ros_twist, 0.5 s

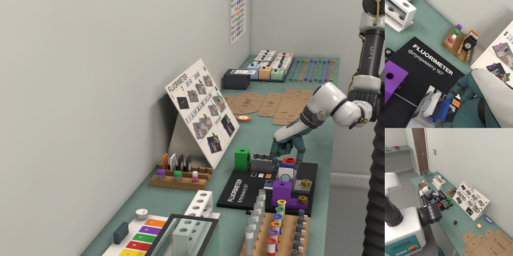R 490 -337 67, 0 1 -100, 17 -98 -1, 22, tips 16 21 124, 15 71 125, 7 45 63, -10 43 56, -22 42 51. Base. Camera 1820 38 670, -84 -42 -34, -44 90 -3

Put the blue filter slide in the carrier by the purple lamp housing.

twist: {linear: {x: 0.000, y: 0.000, z: -0.001}, angular: {x: 0.00, y: 0.00, z: 0.00}}
gripper: {position: 0.007}
thumb: {thumb_x: -0.003, thumb_y: -0.006, thumb_z: 0.001}
index: {index_x: -0.001, index_y: 0.005, index_z: 0.001}
middle: {middle_x: 0.000, middle_y: 0.000, middle_z: 0.000}
ring: {ring_x: 0.000, ring_y: 0.000, ring_z: 0.000}
little: {little_x: 0.000, little_y: 0.000, little_z: 0.000}
cmd_vel: {linear: {x: 0.000, y: 0.000}, angular: {z: 0.000}}
